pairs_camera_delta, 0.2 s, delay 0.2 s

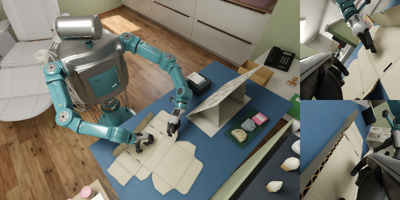R -18 261 938, 29 81 51, 78 -52 37, 37, tips 15 11 114, 15 83 115, 6 43 75. L 132 178 934, 8 91 41, 55 -39 74, 38, tips 14 -11 114, 15 -83 115, 6 -44 74. Base. Camera 898, -6 -63 -77

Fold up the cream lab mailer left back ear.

R: position x=+1 y=+13 z=+16 rotation rx=-0.3 ry=-1.6 rz=+1.1 grip=+9 thumb thumb_x=+0 thumb_y=+0 thumb_z=+1 index index_x=+2 index_y=+15 index_z=+3 middle middle_x=+0 middle_y=+0 middle_z=+0 | L: position x=-12 y=+4 z=-19 rotation rx=-0.3 ry=-0.5 rz=+1.1 grip=-3 thumb thumb_x=+1 thumb_y=+0 thumb_z=+0 index index_x=+1 index_y=+7 index_z=-8 middle middle_x=+0 middle_y=+0 middle_z=+0 | base forward=+0 left=+0 turn_left=+0.0
